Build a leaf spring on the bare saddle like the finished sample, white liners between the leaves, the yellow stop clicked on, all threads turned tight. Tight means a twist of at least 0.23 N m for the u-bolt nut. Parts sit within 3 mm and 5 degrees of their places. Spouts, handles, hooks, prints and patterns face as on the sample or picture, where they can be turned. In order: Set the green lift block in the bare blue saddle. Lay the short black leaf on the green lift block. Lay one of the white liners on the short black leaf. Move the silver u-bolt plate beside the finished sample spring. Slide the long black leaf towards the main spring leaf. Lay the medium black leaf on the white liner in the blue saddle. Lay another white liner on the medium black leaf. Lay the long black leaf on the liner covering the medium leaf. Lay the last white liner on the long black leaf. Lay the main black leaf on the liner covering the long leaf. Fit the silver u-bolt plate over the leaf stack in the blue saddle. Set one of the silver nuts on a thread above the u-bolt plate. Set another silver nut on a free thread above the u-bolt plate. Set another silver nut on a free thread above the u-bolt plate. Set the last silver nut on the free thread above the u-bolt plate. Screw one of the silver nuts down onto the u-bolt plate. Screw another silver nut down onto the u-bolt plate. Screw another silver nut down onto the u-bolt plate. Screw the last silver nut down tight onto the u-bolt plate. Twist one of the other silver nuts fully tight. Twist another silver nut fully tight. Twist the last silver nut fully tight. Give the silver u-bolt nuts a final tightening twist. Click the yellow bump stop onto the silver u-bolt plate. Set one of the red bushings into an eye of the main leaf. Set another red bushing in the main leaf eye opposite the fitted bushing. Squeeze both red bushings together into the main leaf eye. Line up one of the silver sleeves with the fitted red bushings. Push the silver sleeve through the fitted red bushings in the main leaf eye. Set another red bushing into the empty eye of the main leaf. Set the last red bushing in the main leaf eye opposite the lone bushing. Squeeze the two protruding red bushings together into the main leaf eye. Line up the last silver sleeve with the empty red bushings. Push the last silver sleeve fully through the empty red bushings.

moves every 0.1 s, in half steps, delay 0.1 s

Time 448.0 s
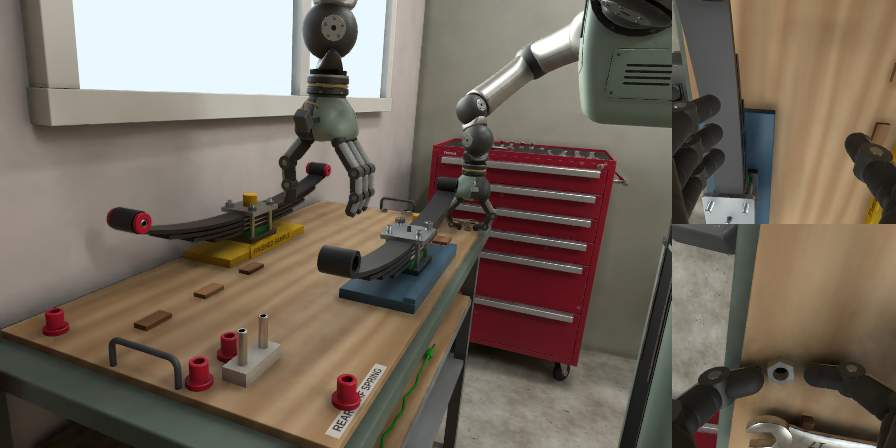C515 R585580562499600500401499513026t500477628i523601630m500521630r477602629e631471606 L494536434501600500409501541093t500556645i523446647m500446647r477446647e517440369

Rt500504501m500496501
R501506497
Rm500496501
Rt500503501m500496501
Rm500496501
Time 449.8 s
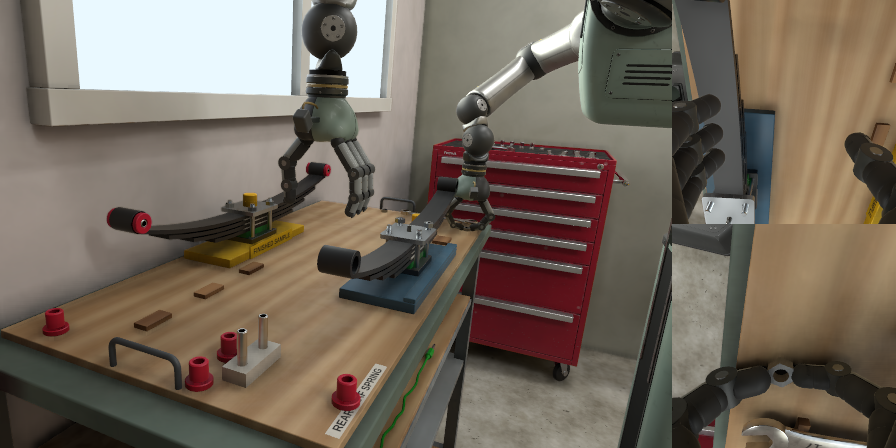C515 R584580562498600500401498513013t500482628i523598633m500513630r477598633e632471606 L494536434501600500409501541093t500556645i523446647m500446647r477446647e517440369

R511492510
R514482516t500504499i500493505m500495498r500494505
R516466521i500493505r500494504
R515444528i500493504r500497502
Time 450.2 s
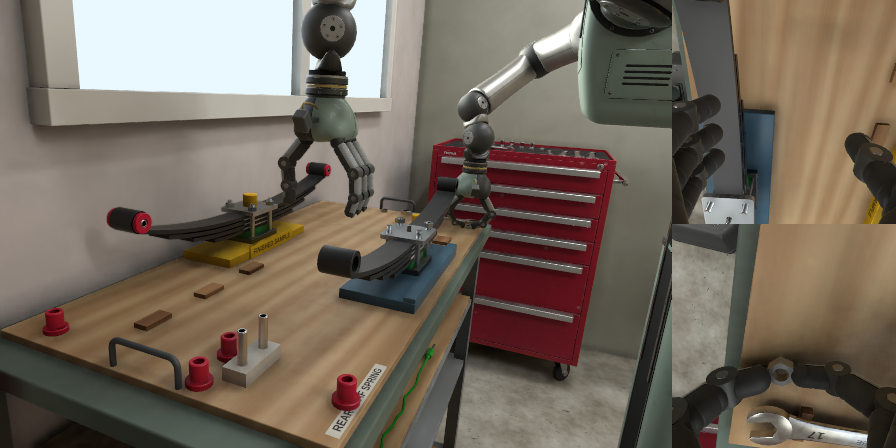C515 R586578564499600500401499513013t500482629i523592638m500513630r477593637e637468607 L494536435501600500409501541093t500556645i523446647m500446647r477446647e517440369

R511424524
R507408510
R503402501i500496502
R499400498
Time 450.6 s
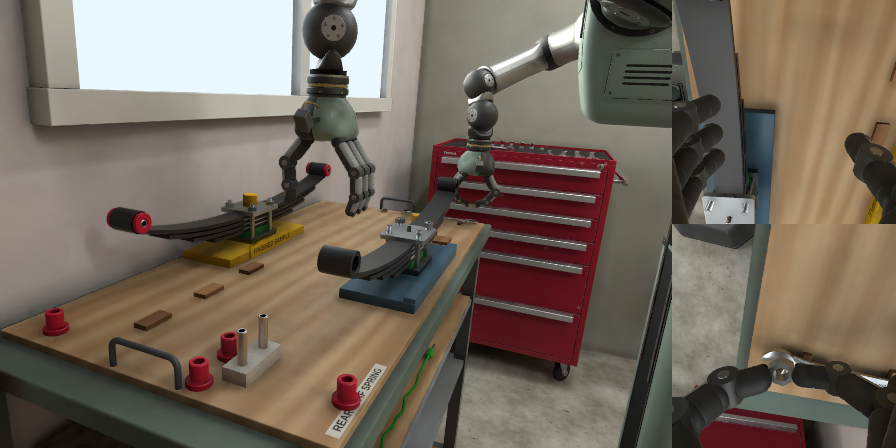C515 R588560568499600499401499512012t500483629i523586641m500513630r477588641e645462607 L494536435501600500409501541093t500556645i523446647m500446647r477446647e517440369

R494410492e492464501 Le499500503
R486428480498500496500e468456501
R477446464498500495500e442452502
R466466449498500495500e415448497
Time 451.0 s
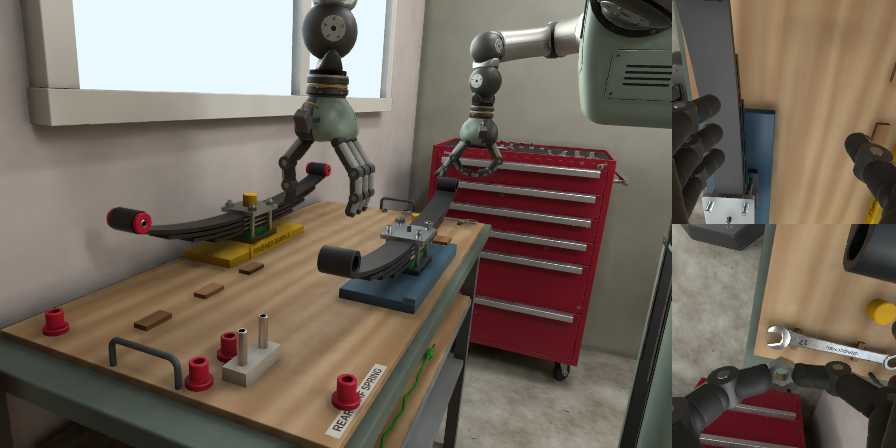C515 R586542565500600499401500512012t500483629i523583643m500513630r477588641e640453607 L494536435501600500409501541093t500556645i523446647m500446647r477446647e517439370

R458484436e393444487
R451498426500498500500e380448477
R449506420502498504500e375466466
R447508416502498505500
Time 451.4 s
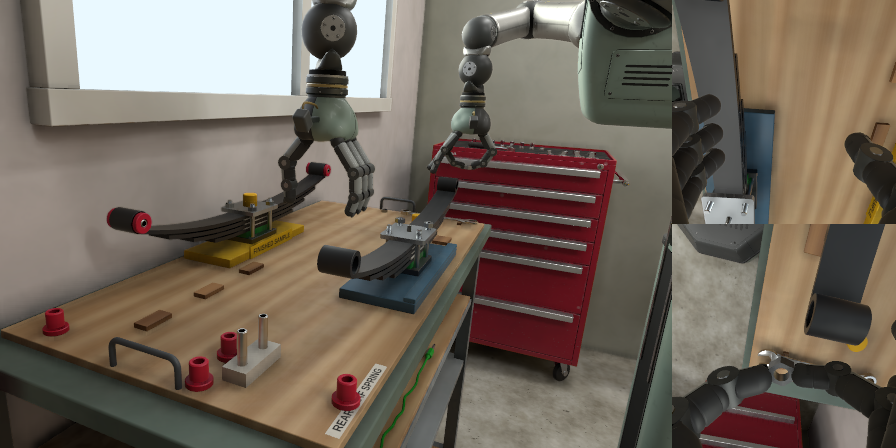C515 R576540551502600499401502512012t500483629i523583643m500513630r477588641e615442603 L494536435501600500409501541093t500556645i523446647m500446647r477446647e517439370

R447508416501498506500
R447510416
R448510418e399500440
R447508416e404500434
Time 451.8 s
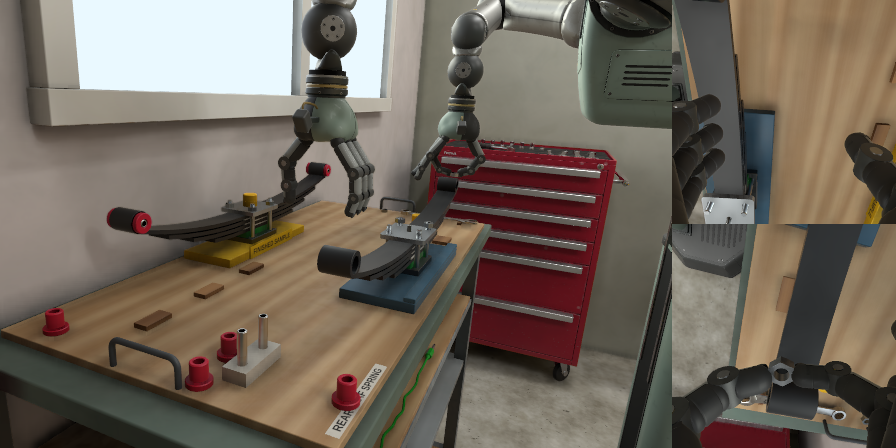C515 R564542532499600500401499511012t500483629i523583643m500513630r477588641e590441591 L494536434501600500409501541093t500556645i523446647m500446647r477446647e517439369

R449508420499498503500e419522438
R448508418e429582451
R446508419e435616448 Le497500503
R447510421500498500500e438584436 Le497500503
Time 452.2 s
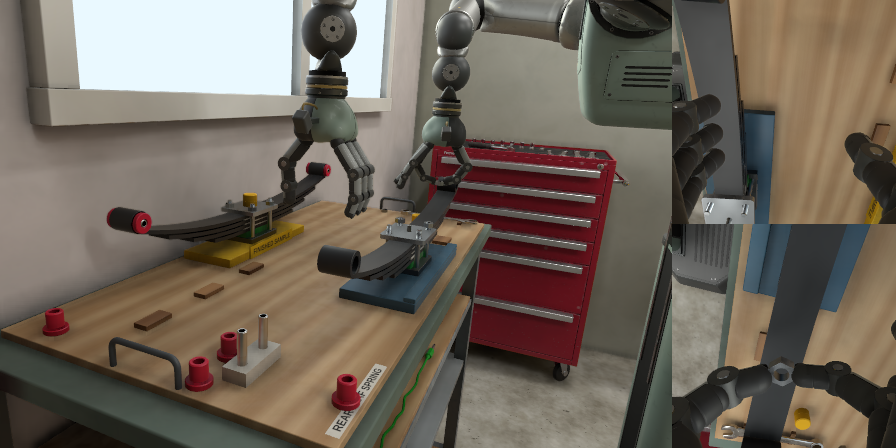C515 R551544514499600500401499510012t500483629i523583643m500513630r477588641e573456578 L494536434501600500409501541093t500556645i523446647m500446647r477446647e517439369

R449510422e441536423
R449508416499498503500e443510418
R449506416e450486419
R449506420e457464414
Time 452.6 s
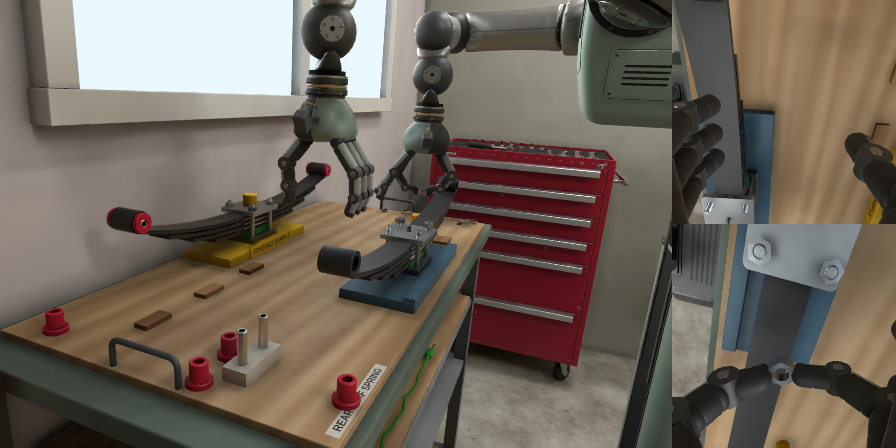C515 R539546496499600499400499509012t500483629i523583643m500513630r477588641e561459560 L494536434501600500409501541093t500556645i523446647m500446647r477446647e517440369

R448508423e462452407
R448508423501498502500e468464405
R452512427e475494410
R463522442499498503500e484514435
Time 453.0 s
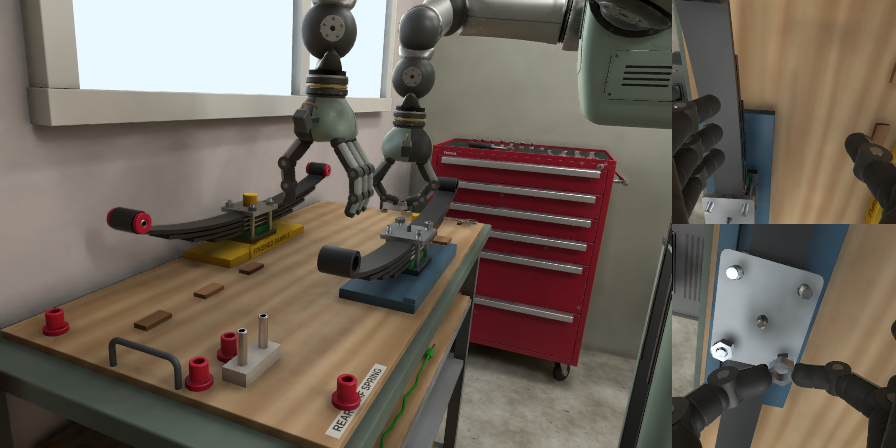C515 R527548478499600500400499508012t500483629i523583643m500513630r477588641e553452539 L494536434501600500409501541093t500556645i523446647m500446647r477446647e517440369

R476522462
R492510486499500503500
hold
hold
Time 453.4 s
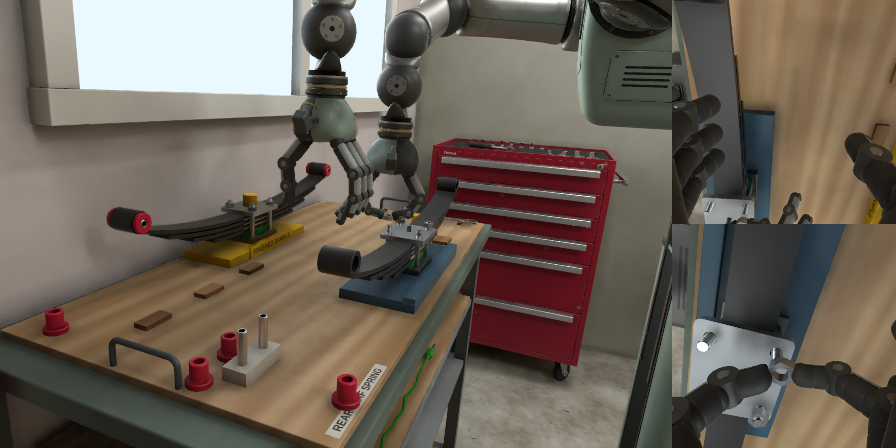C515 R522552471498600500400498507012t500483629i523583643m500513630r477588641e552454533 L494536434501600500409501541093t500556645i523446647m500446647r477446647e517440369

hold
hold
R504500500499500498500
R505504502498500496500
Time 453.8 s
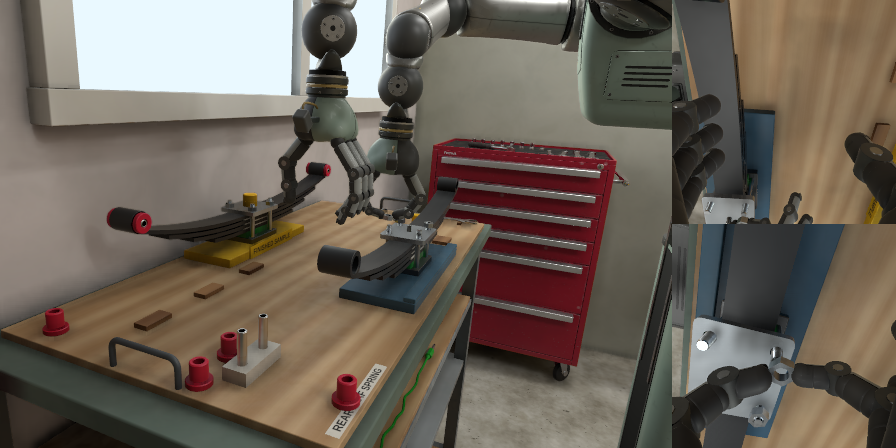C515 R522552471498600499400498507012t500483629i523583643m500513630r477588641e552455534 L494536434501600500409501541093t500556645i523446647m500446647r477446647e517440369

R506508504499500494500
R509510505499502494500
R508510503500502496500
R505510502
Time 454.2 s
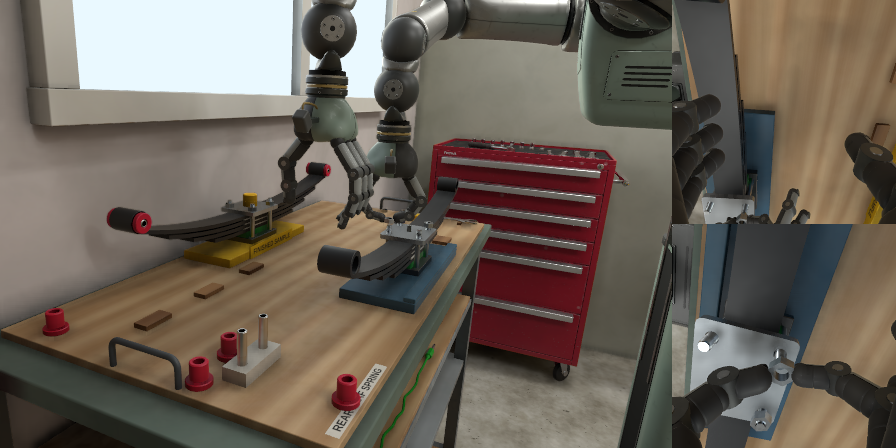C515 R523554471502600499400502508012t500483629i523583643m500513630r477588641e552456533 L494536434501600500409501541093t500556645i523446647m500446647r477446647e517440369

R503506501499500498500
R503502501
R503500501
hold
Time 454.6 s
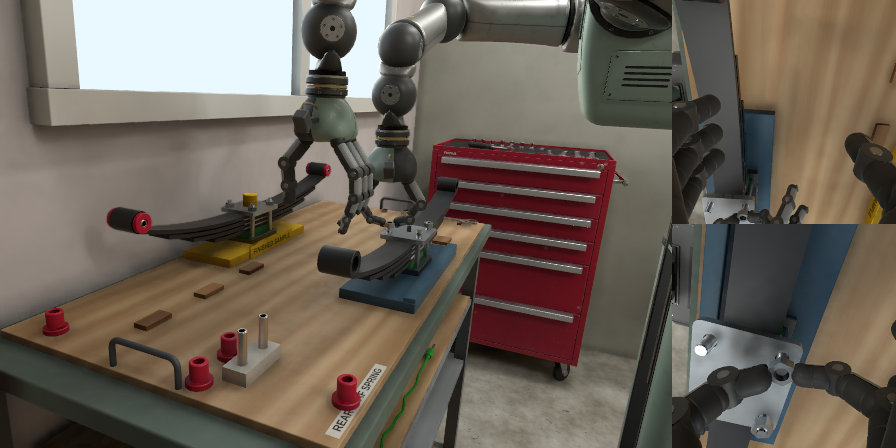C515 R524556471503600499400503508012t500483629i523583643m500513630r477588641e552457533 L494536434501600500409501541093t500556645i523446647m500446647r477446647e517440369

hold
hold
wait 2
R505498502
hold
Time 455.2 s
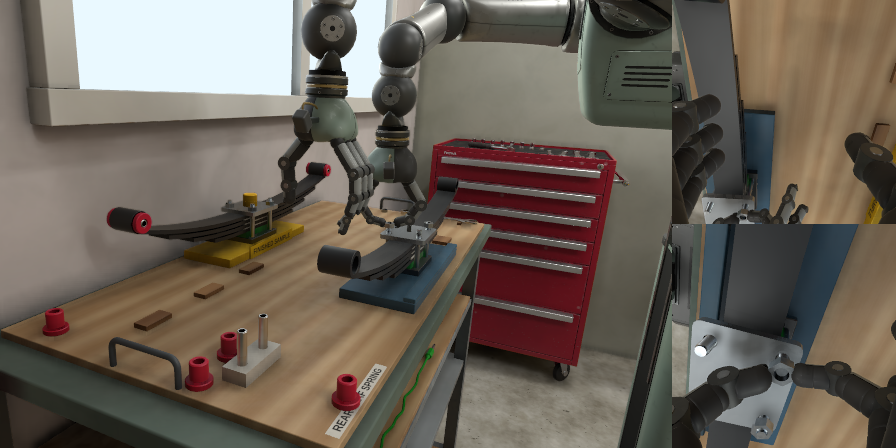C515 R524556471503600499400503508012t500483629i523583643m500513630r477588641e552457533 L494536434501600500409501541093t500556645i523446647m500446647r477446647e517440369

hold
hold
R503502501
R503504501
R503506501
